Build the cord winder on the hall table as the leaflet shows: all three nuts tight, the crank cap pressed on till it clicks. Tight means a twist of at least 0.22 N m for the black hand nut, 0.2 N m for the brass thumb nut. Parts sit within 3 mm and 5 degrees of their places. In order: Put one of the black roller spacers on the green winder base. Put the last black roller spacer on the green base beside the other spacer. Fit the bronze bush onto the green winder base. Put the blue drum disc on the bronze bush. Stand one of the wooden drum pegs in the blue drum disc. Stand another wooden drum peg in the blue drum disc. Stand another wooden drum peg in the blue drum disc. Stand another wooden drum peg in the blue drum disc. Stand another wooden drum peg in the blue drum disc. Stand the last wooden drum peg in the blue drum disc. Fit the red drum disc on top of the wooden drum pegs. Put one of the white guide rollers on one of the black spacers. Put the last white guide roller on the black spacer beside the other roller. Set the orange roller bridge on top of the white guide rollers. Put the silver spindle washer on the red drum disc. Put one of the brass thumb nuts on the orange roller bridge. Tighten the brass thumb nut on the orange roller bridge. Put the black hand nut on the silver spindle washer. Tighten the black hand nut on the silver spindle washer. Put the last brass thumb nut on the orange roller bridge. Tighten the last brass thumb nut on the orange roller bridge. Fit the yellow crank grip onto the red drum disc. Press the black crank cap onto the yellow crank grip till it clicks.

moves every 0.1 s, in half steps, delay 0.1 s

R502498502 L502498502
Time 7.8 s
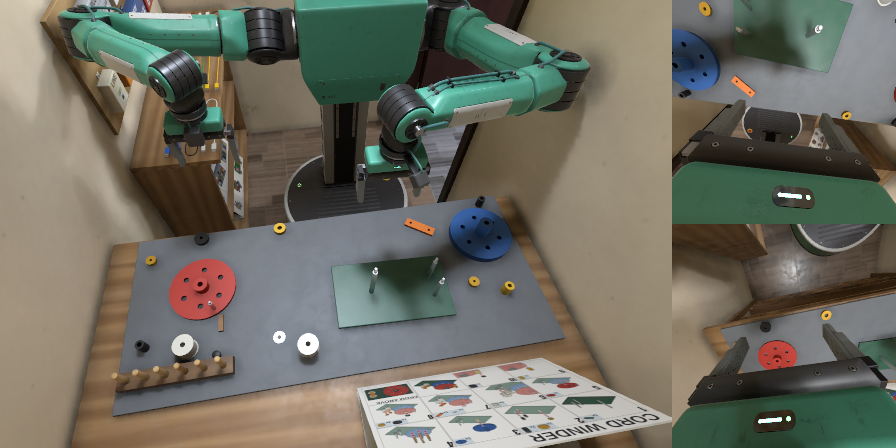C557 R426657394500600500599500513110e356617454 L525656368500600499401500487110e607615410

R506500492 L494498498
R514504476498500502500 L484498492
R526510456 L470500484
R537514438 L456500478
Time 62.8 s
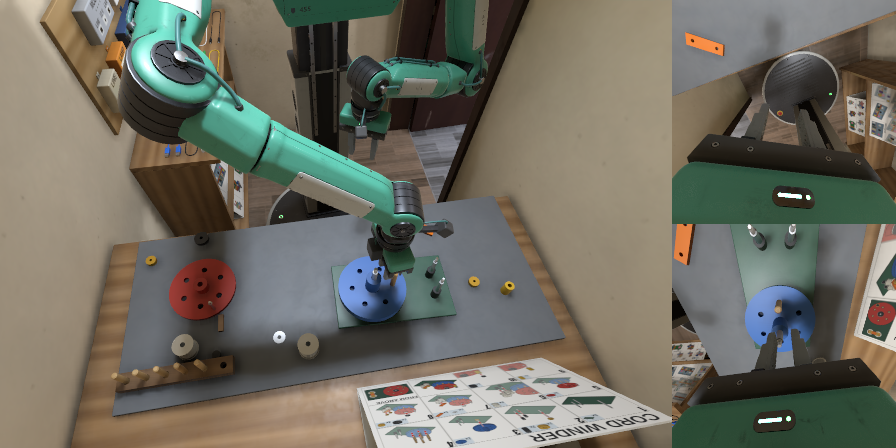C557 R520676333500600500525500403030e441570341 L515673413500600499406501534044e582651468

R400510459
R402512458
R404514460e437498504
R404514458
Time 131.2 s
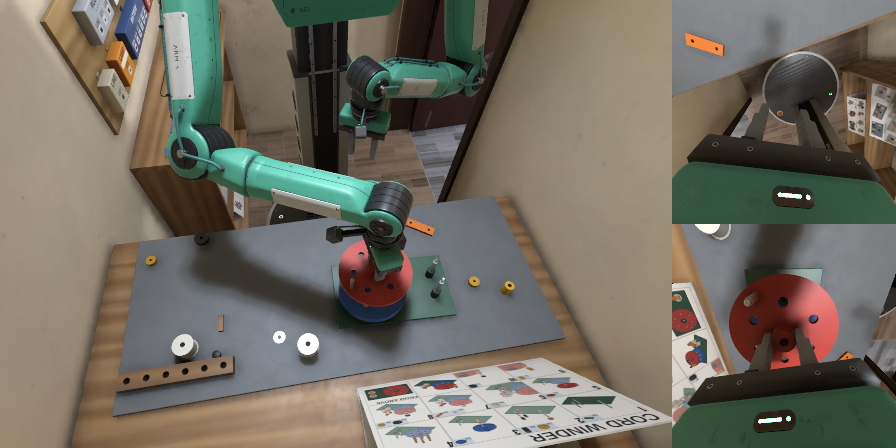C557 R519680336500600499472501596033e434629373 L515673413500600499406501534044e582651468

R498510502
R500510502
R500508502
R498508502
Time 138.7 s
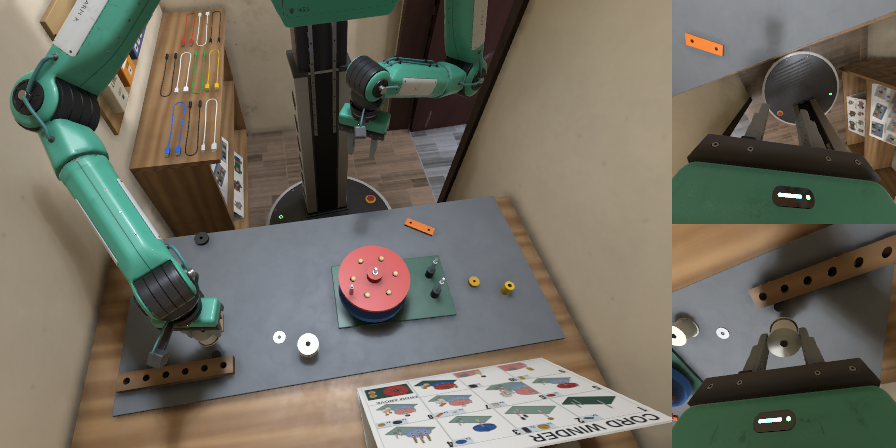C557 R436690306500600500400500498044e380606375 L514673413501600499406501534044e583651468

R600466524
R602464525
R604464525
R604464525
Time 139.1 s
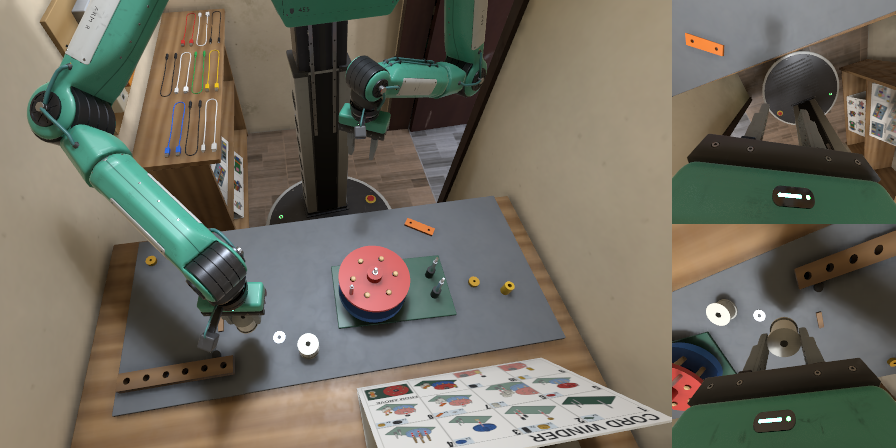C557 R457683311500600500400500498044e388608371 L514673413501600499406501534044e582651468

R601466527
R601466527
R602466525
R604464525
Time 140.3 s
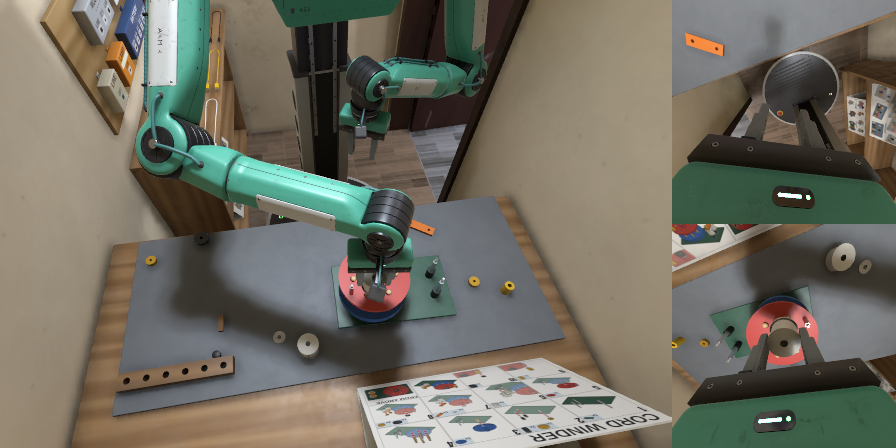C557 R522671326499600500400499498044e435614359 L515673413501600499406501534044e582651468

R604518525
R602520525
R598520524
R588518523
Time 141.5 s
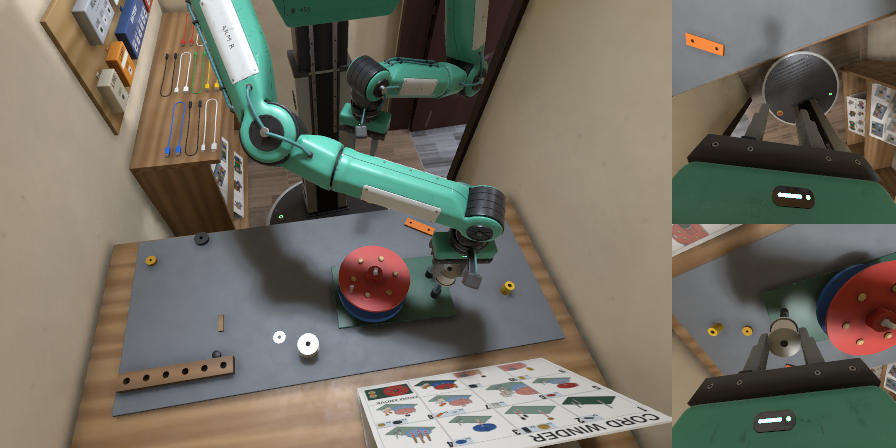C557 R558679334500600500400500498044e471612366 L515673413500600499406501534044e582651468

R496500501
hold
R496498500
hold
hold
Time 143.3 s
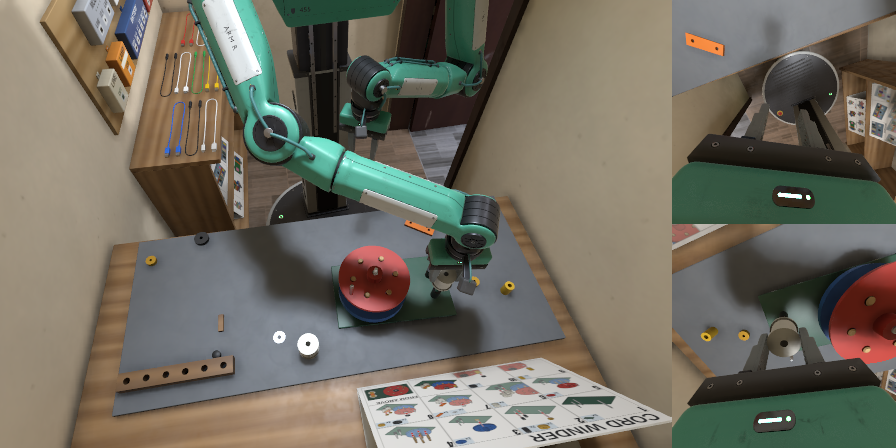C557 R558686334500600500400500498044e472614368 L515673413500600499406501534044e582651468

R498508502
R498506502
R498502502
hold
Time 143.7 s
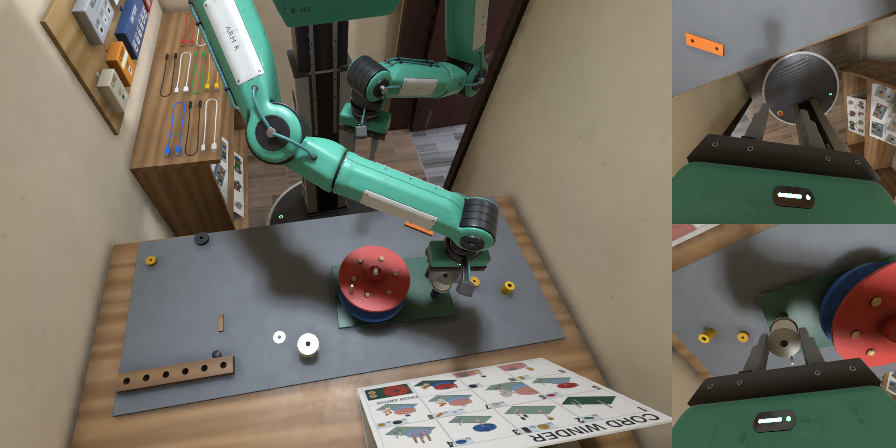C557 R558687334500600500400500498044e473614368 L515673413500600499406501534044e582651468

hold
R498498502
R498506502
R498518500
R498528500
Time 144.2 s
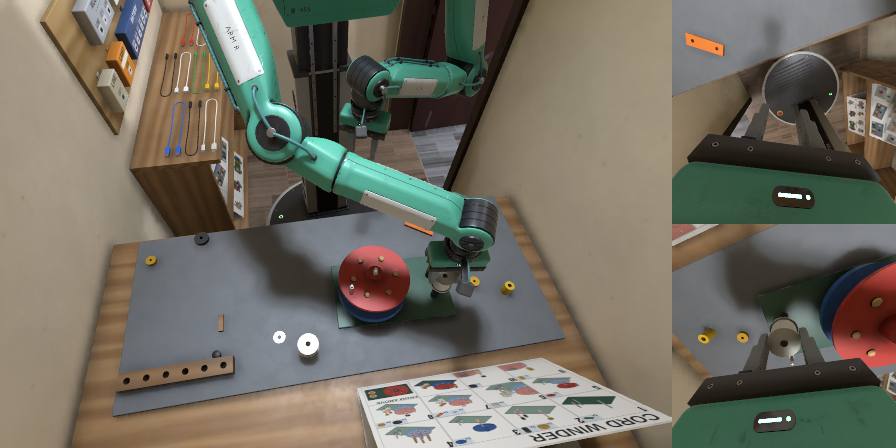C557 R558689334500600500400500498044e474614369 L515673413500600499406501534044e582651468

R498532502
R498528502
R498522502500500500511
R498510502
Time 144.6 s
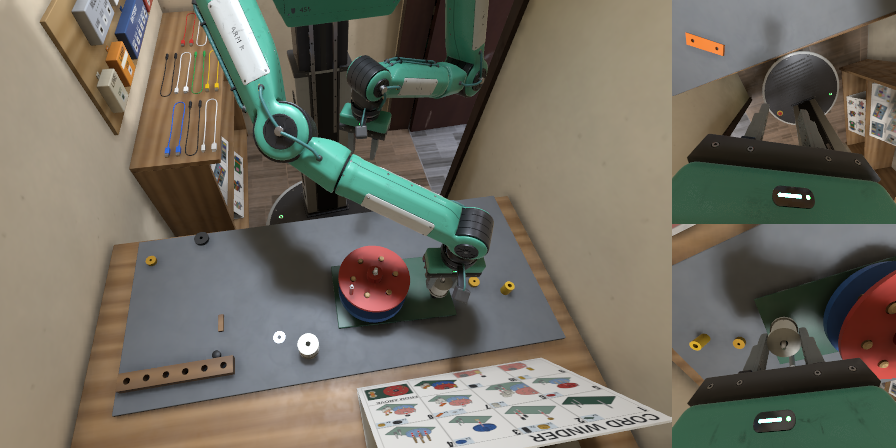C557 R558695334500600500400500498048e476615371 L515673413500600499406501534044e582651468

hold
hold
hold
hold
R498480502
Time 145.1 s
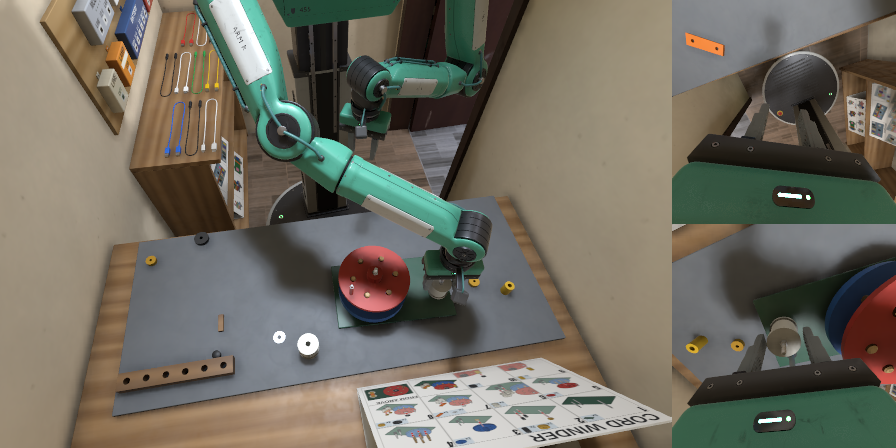C557 R558696334500600500400500498055e476615372 L515673413500600499406501534044e582651468

R496460500
R488444497500498500500
R473442493500496500500
R450454482500490500500e443500475
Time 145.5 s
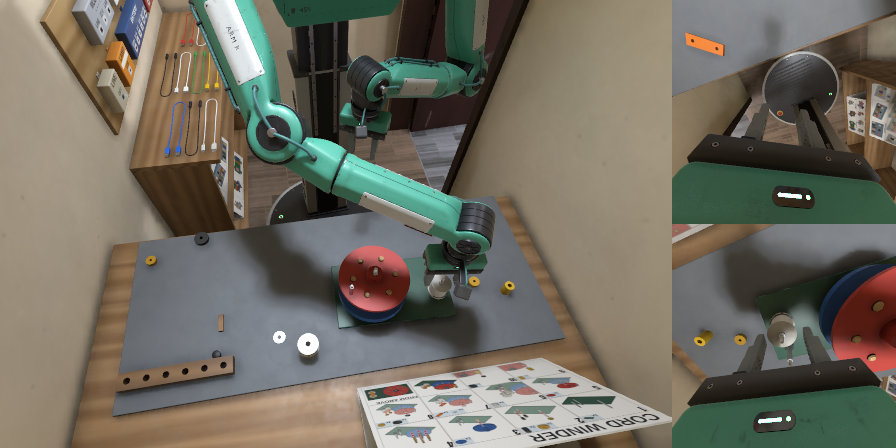C557 R555686333500600500400500496055e470614367 L515673413500600499406501534044e582651468

R427474471500486498509
R410492465502482500500
R398498459502480500500
R395500457500478500500
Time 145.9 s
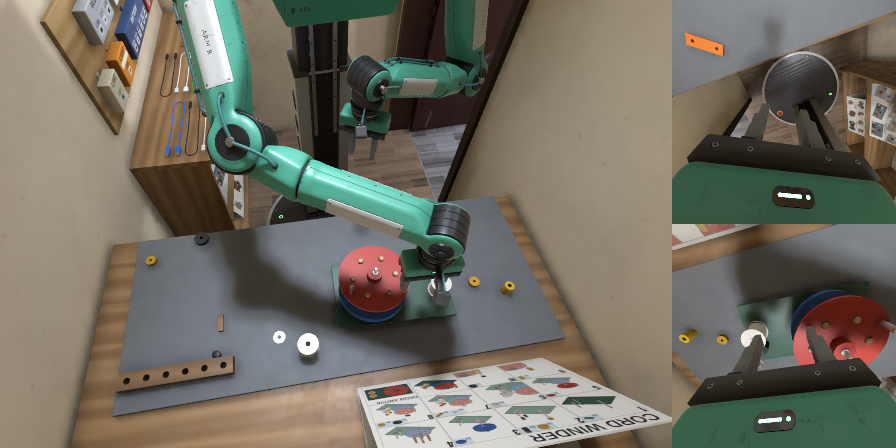C557 R538683325500600500401500484064e453615362 L515673413500600499406501534044e582651468

R395502457500480500500
R396504459500480500500
R396504459500480500500
R398506459500480500500
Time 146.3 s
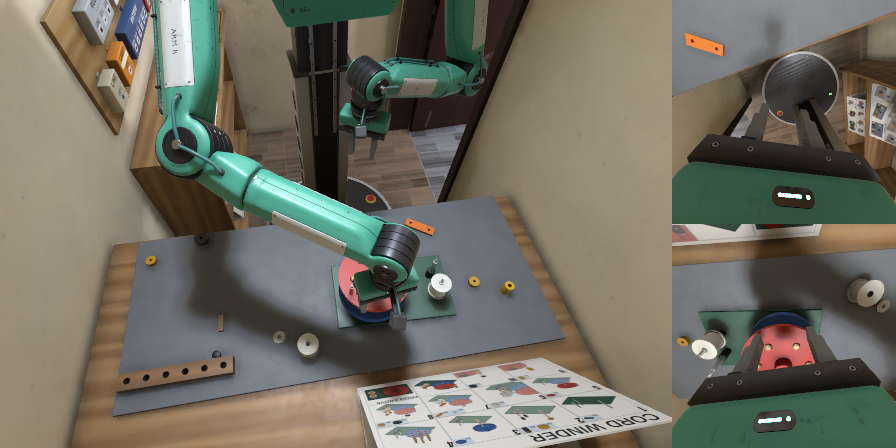C557 R515684316500600500405500469064e434613359 L515673413500600499406501534044e582651468

R400510459500480500500
R402528460500480500500
R408544464500482500500
R421548470500484500500
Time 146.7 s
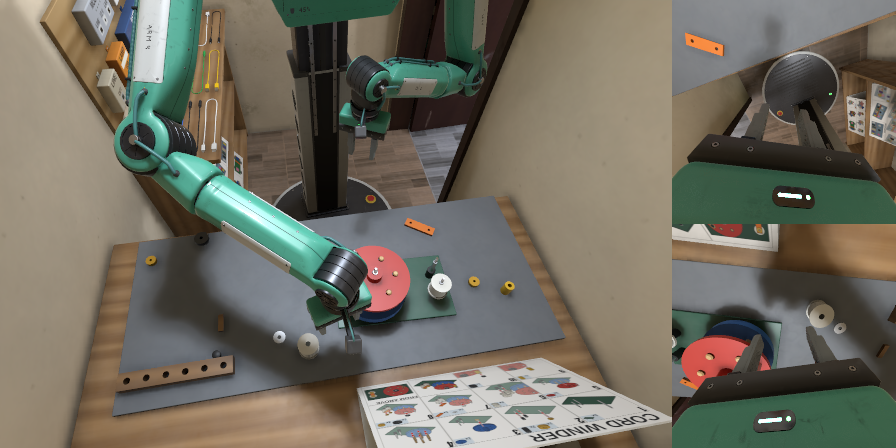C557 R495690307500600500410500456064e421612359 L514673413500600499406501534044e582651468

R435540474500486500500
R452530482500490500500
R463522487500494500500
R483510494
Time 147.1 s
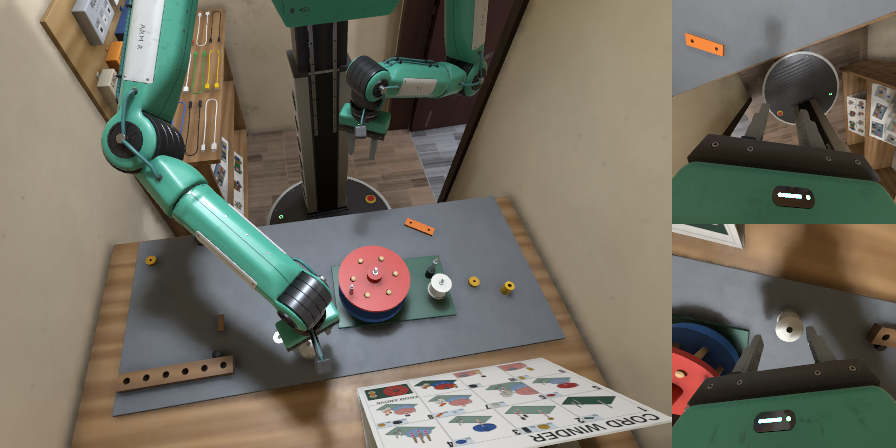C557 R484698303501600501414501449064e417612360 L514673413501600499406501534044e582651468

R494502499
hold
hold
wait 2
R504496502
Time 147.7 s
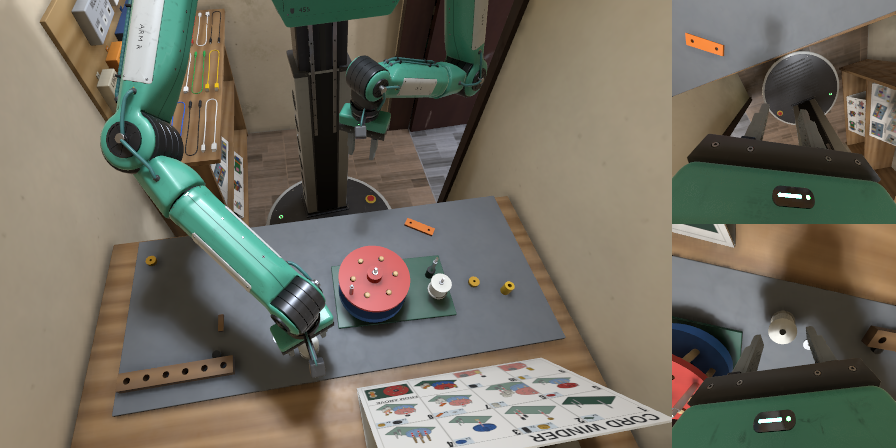C557 R483698302501600501414501449064e417612360 L514673413501600499406501534044e582651468

hold
R504498502
hold
hold
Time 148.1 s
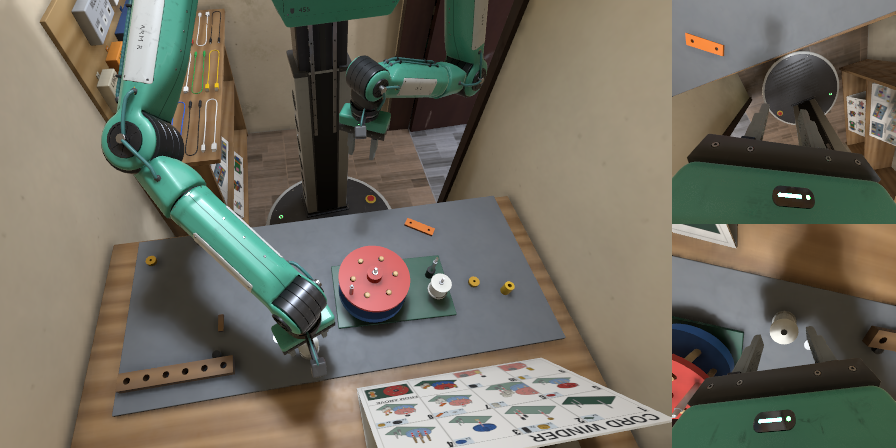C557 R484698302501600501414501449064e417612360 L514673413500600499406501534044e582651468

hold
R500506502
R500516502498498500500
R500526504
R500530502
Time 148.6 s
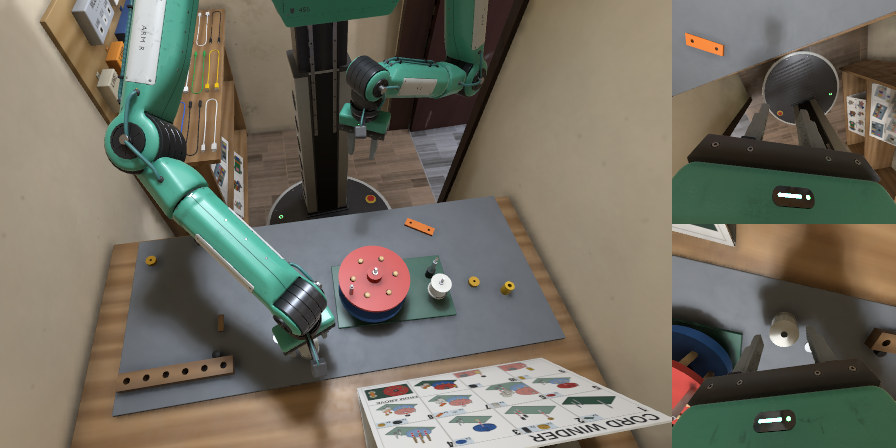C557 R484702302501600500415501448064e418613361 L514673413501600499406501534044e582651468

R500526502
R502518502
R500508502
hold
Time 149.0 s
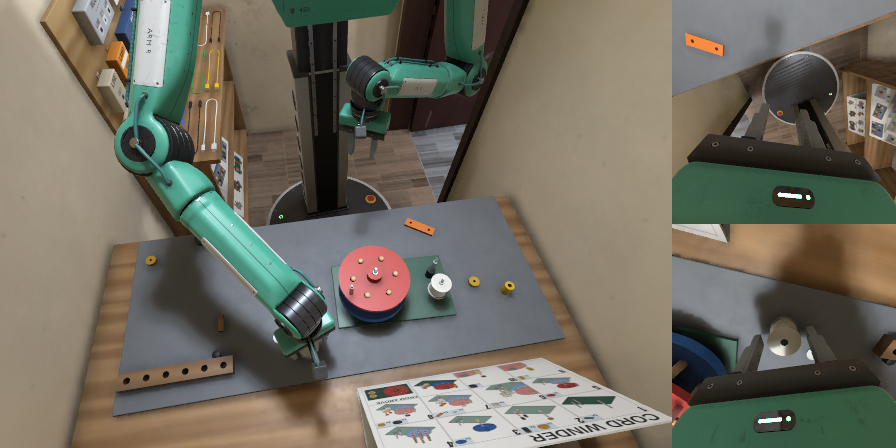C557 R484706302501600500415501448064e421615362 L514673413500600499406501534044e582651468

hold
R500498502500502502468
hold
R502498502500500500500
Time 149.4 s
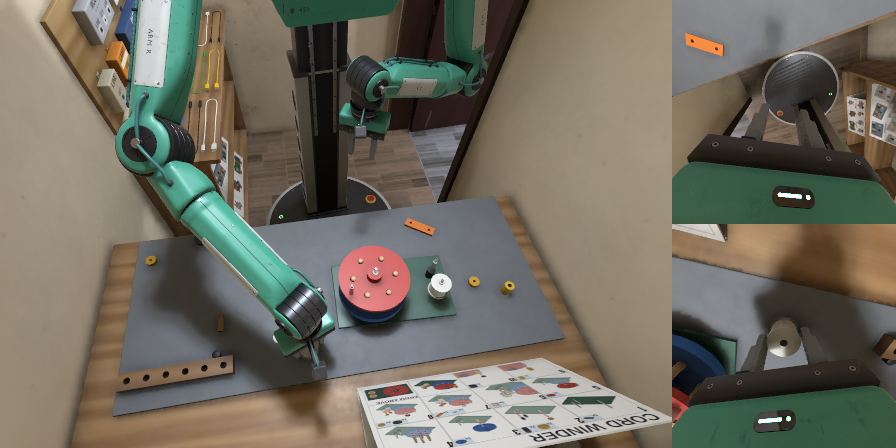C557 R484706302500600500414500449044e421615362 L514673413501600499406501534044e582651468

R500498502
hold
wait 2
R503482504
R507462507
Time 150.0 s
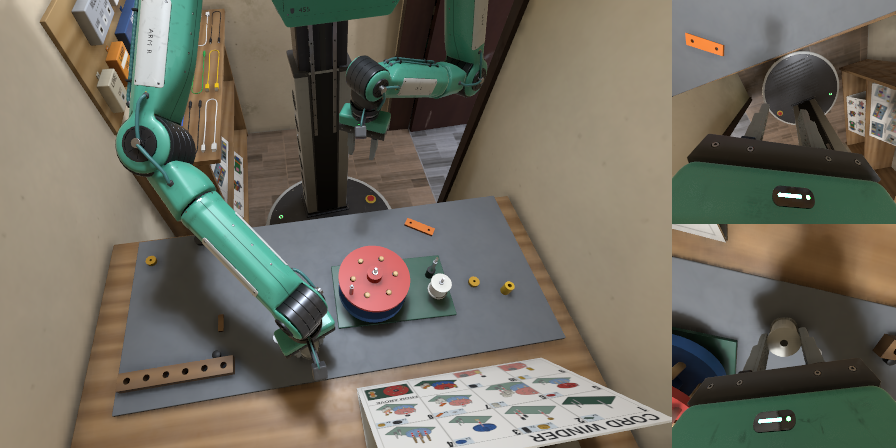C557 R484706302500600500414500448044e420615362 L514673413500600499406501534044e582651468

R522440515
R539428525e493488493
R552418533
R560416538
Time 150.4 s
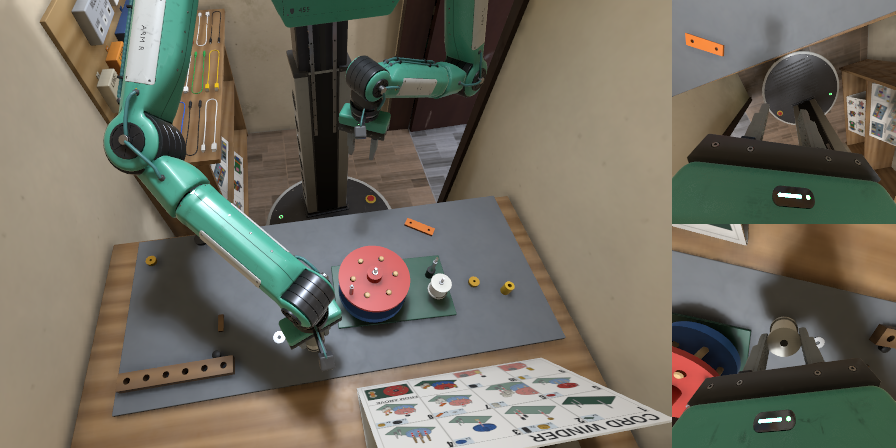C557 R489693306500600500414500448044e417612360 L514673413501600499406501534044e582651468

R564416538
R564418540
R562424540
R563436542
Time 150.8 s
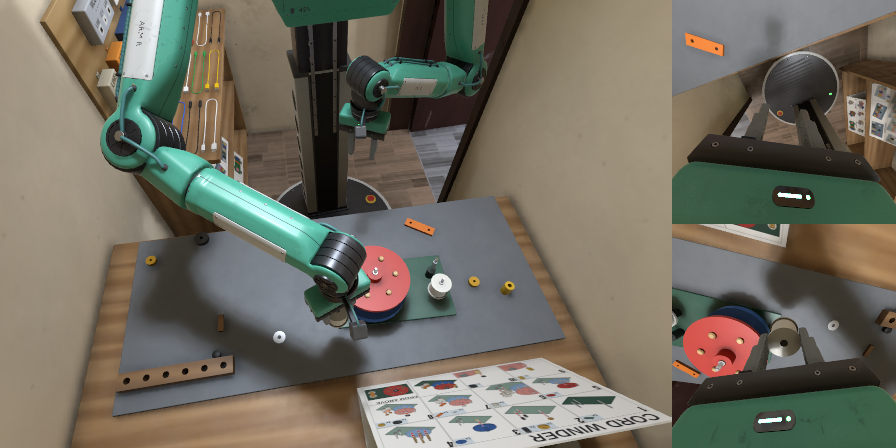C557 R502676314500600499414500448044e421608357 L514673413500600499406501534044e582651468

R573460545
R578486550
R584504553
R590514557
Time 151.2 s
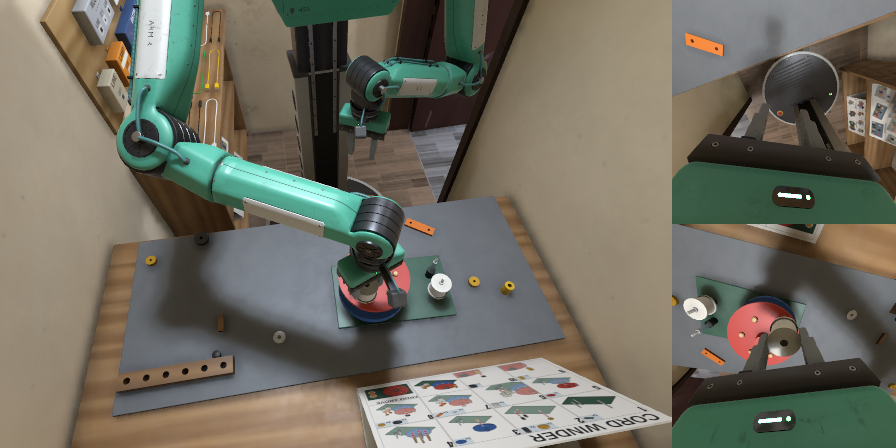C557 R518670324500600500414500448044e432609356 L514673413501600499406501534044e582651468

R592518558
R592518558
R590518557
R586518555
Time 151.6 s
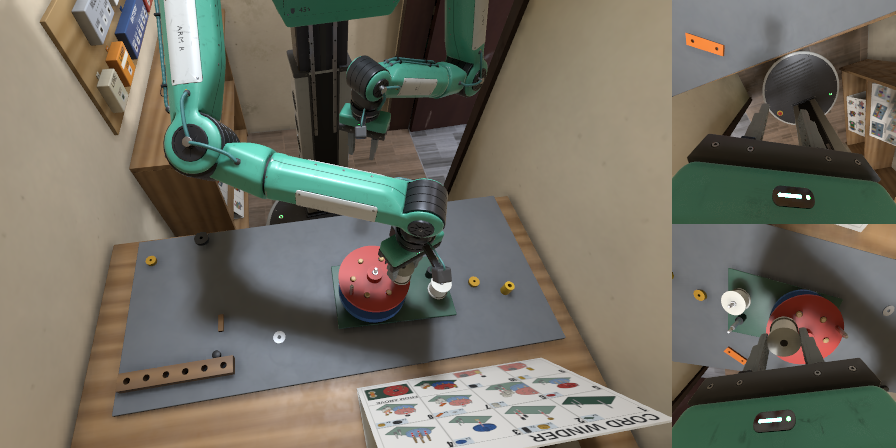C557 R537674335500600500414500448044e449612359 L515673413500600499406501534044e582651468

R578516550
R567514543
R550512532
R532510522
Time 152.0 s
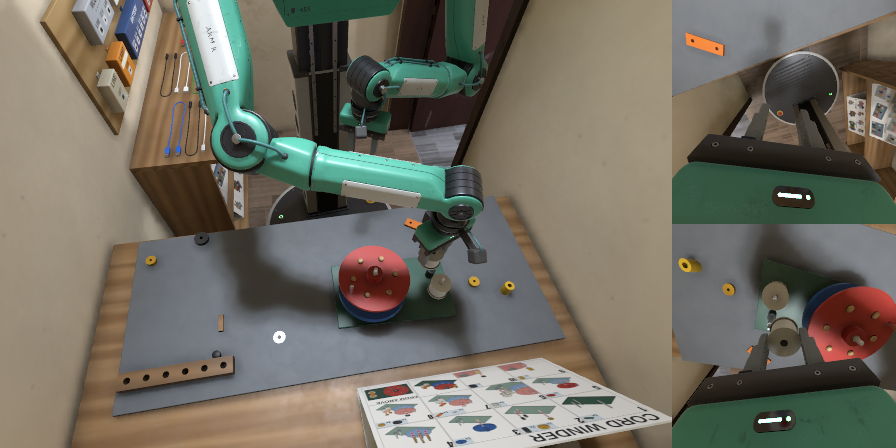C557 R553678345500600500414500448044e463613364 L515673413500600499406501534044e582651468

R515506512
hold
hold
hold
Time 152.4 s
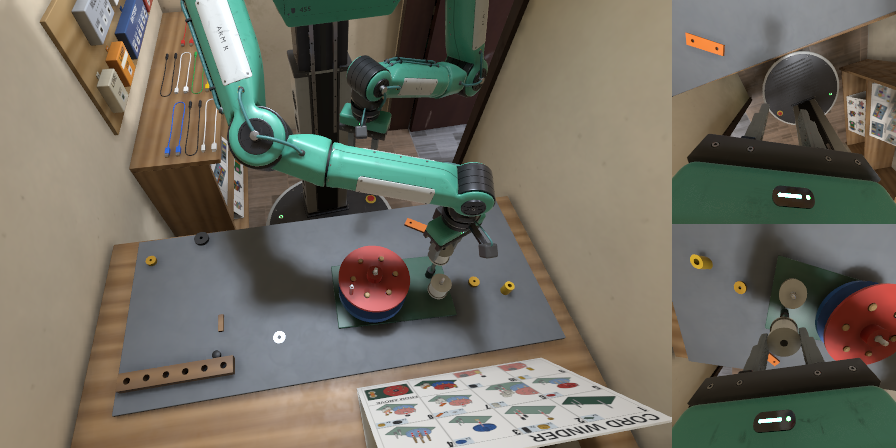C557 R556679347500600500414500448044e466614365 L515673413500600499406501534044e582651468

hold
hold
R496498501
hold
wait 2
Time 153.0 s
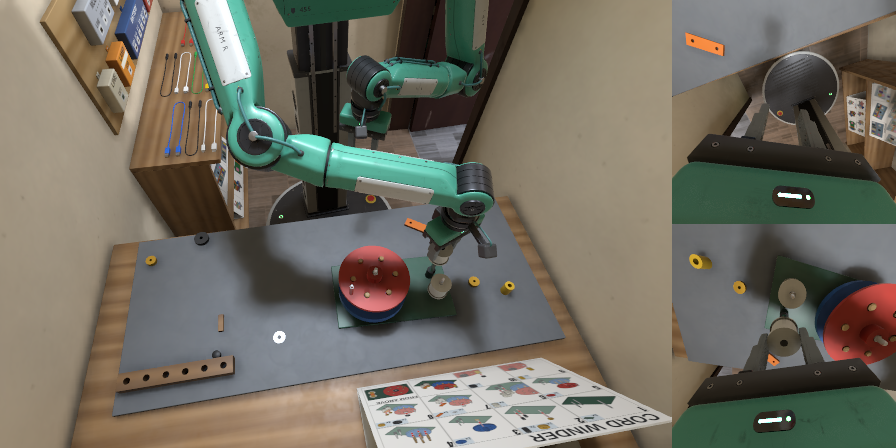C557 R556679347500600500414500448044e465614365 L515673413500600499406501534044e582651468

R498500502
R498502502
R498506500
R498508500
R498510502
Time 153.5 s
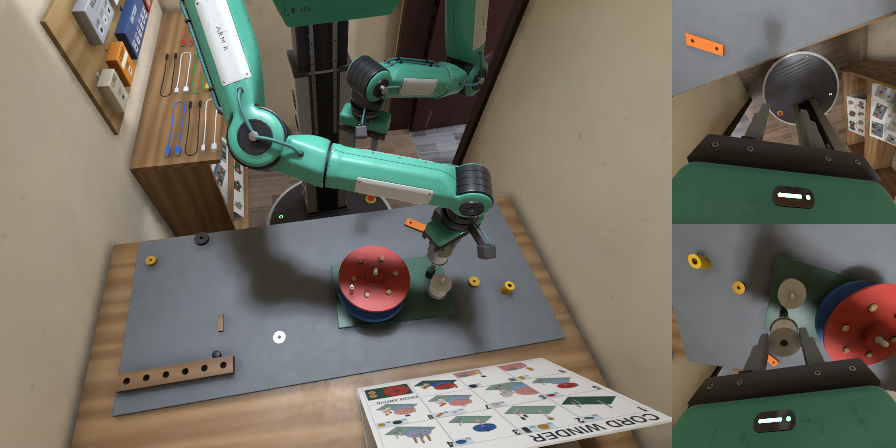C557 R556681347500600500414500448044e465614365 L515673413500600499406501534044e582651468

R500508504
R500508502
R500508502
R498510502
